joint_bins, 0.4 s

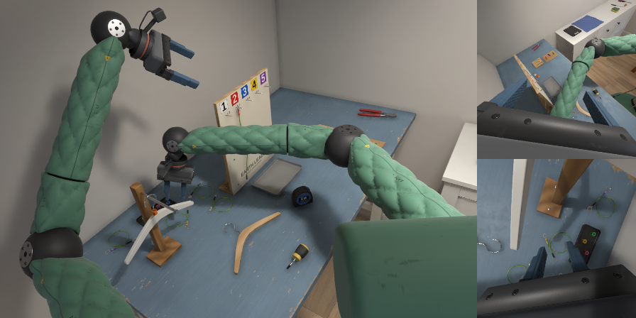R joints 90 8 -89 70 -79 79 -95, 879 199 135, -7 27 -96, 43 88 22, 40. L joints 91 28 -46 82 -71 89 -49, 841 59 566, 5 -77 -63, -93 20 -32, 110. Torso joints 578. Base. Camera -14 202 891, 78 -21 -60, -35 -93 -13

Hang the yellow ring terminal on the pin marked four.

119 109 120 87 142 166 88 93 128 128 128 128 128 128 128 255 128 128 128 128
